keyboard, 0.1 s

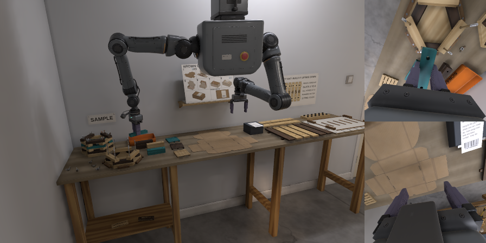R 394 390 1562, 0 100 0, 99 0 15, 94. L -317 454 1357, 0 100 0, -62 0 78, 29. Base. Camera 620, -1 28 96, 100 5 0

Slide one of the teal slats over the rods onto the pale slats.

L> a27 f1 s7 q6 x9
